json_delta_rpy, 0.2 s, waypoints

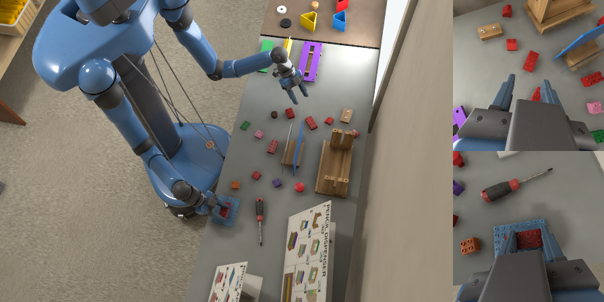R 560 -262 52, 63 22 -74, 33 -95 1, 46. L 562 355 116, 60 -19 -78, -30 -95 0, 50. Base. Camera 1080 -596 1779, -35 30 -89, 81 57 -13

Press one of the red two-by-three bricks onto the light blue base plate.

{"right": {"position": {"x": -0.8, "y": 0.1, "z": -10.2}, "rotation": {"roll": 0.0, "pitch": 0.7, "yaw": 0.0}, "grip": 0.39}, "left": {"position": {"x": 0.1, "y": 0.0, "z": -0.2}}, "base": {"forward": 0.2, "left": 0.1, "turn_left": 0.0}}
